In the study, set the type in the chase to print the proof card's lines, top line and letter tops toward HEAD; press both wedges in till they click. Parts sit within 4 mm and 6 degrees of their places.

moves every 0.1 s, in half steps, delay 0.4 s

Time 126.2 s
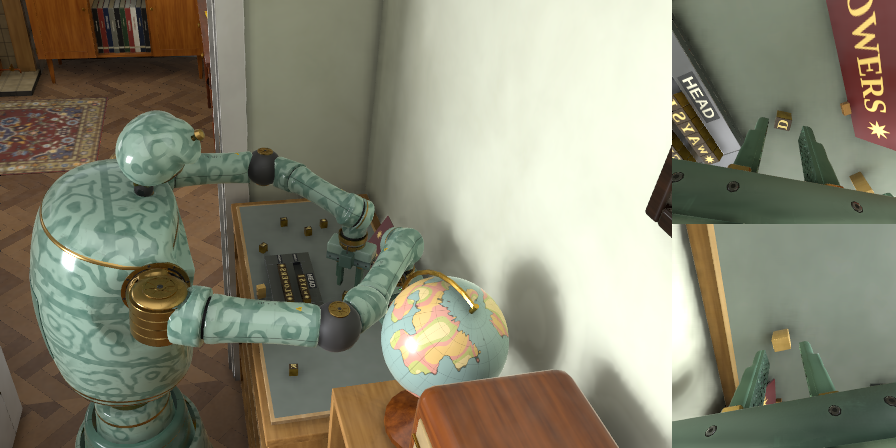C535 R545754523500600500410500455035e510699458 L521756554500600500593500464035e464700598

L499512498500500500473
hold
hold
hold
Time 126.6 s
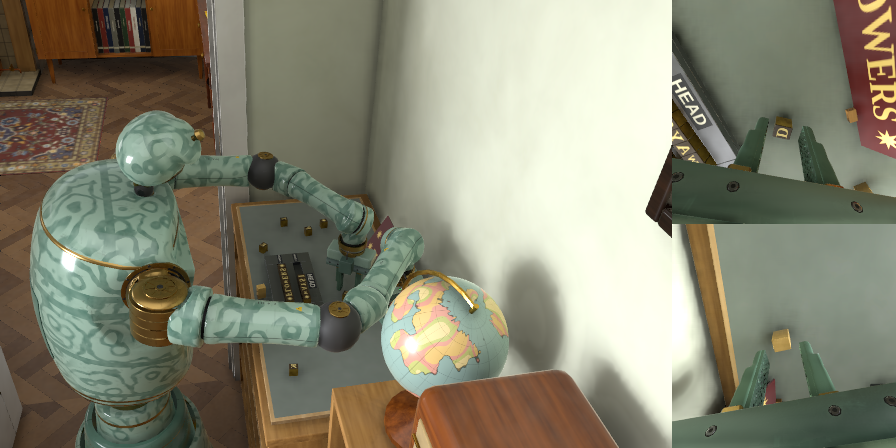C535 R545754523500600500410500455035e510699458 L521761554500600500594500465035e464703597

L498496501
L498480501
L496458500
L483450507500492500500
L466452517500482500500
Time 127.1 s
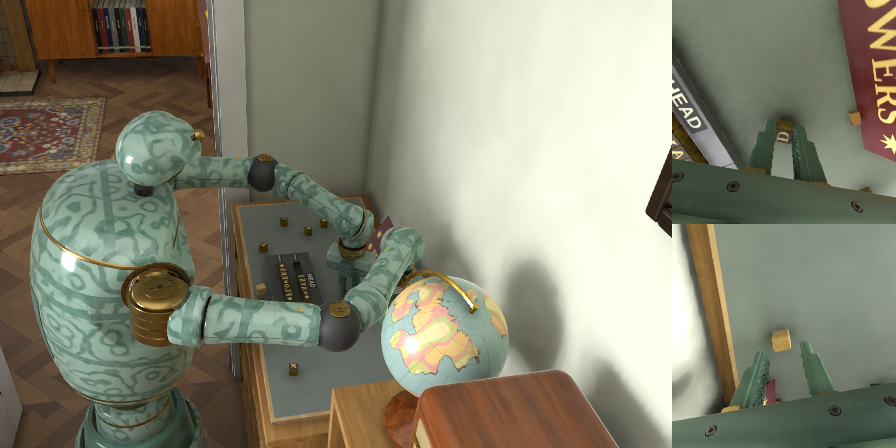C535 R545754523500600500410500455035e510699458 L521762554500600500594500465019e464704597

L433468536500464500500
L403482552498450501500
L388492558499442503500
L388498558500442504500
